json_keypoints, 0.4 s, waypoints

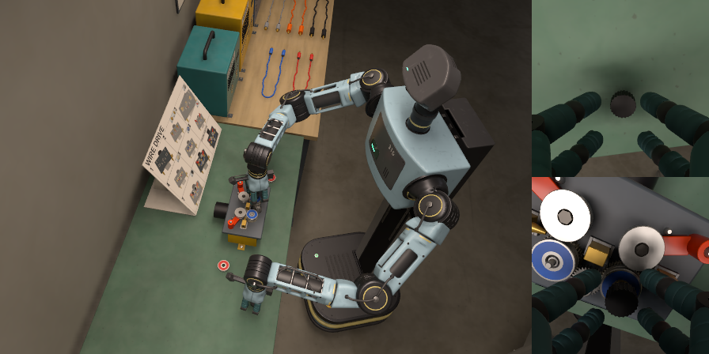R 487 -63 128, -1 -1 -100, 8 -100 1, 29, tips 19 -22 131, 19 23 131, -19 22 131, -19 -22 131. L 549 265 55, 0 0 -100, -51 -86 0, 30, tips 19 23 131, 19 -23 131, -19 -23 131, -19 23 131. Base. Camera 680 701 1349, -16 -56 -82, -98 20 6
{"right": {"points": [488.0, -62.7, 248.4, 485.3, -39.0, 128.3, 489.1, -88.0, 128.6], "thumb": [18.7, -22.3, 131.2], "index": [18.6, 23.0, 130.9], "middle": [-18.6, 22.3, 130.9], "ring": [-18.6, -21.7, 130.6]}, "left": {"points": [548.5, 265.2, 175.2, 536.3, 243.9, 55.1, 561.4, 286.8, 55.3], "thumb": [18.6, 23.2, 131.0], "index": [18.6, -22.8, 130.7], "middle": [-18.6, -22.5, 131.1], "ring": [-18.6, 22.7, 130.9]}, "base": [0.0, 0.0, 0.000]}

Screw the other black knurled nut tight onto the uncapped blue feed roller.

{"right": {"points": [490.8, -60.4, 251.6, 476.7, -39.4, 131.5, 504.2, -82.2, 131.6], "thumb": [18.6, -22.7, 131.3], "index": [18.6, 23.5, 131.2], "middle": [-18.6, 23.4, 131.0], "ring": [-18.6, -22.5, 130.6]}, "left": {"points": [549.2, 263.8, 175.1, 537.0, 242.9, 55.0, 562.0, 285.4, 55.2], "thumb": [18.6, 22.9, 130.3], "index": [18.6, -23.1, 130.8], "middle": [-18.6, -22.5, 131.2], "ring": [-18.6, 23.5, 131.3]}, "base": [-0.6, -0.6, 0.001]}
